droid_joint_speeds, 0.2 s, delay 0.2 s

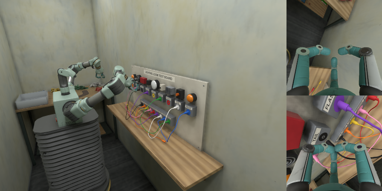R joints 124 32 -95 102 -128 101 40, 579 -134 247, 64 -1 -77, -77 1 -64, 1, tips 0 -6 129, 9 4 133, -9 4 133. L joints 156 57 -127 104 -142 136 39, 438 479 284, 29 51 -81, 40 70 59, 23, tips 0 19 133, 16 -10 132, -17 -10 133. Torso joints 214. Base. Camera -4 -1348 640, 45 84 -31, 88 -48 -4

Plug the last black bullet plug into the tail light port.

[0.00, -0.01, 0.00, -0.02, 0.01, 0.00, -0.01, 1.00, 0.000, 0.000, 0.000, 0.000, 0.000, 0.000, 0.000, 0.000, 0.000, 0.00, 0.00, 0.00, 0.00, 0.00, 0.00, 0.00, 0.84, 0.000, 0.000, 0.000, 0.000, 0.000, 0.000, 0.000, 0.000, 0.000, 0.000, 0.000, 0.000, 0.00]
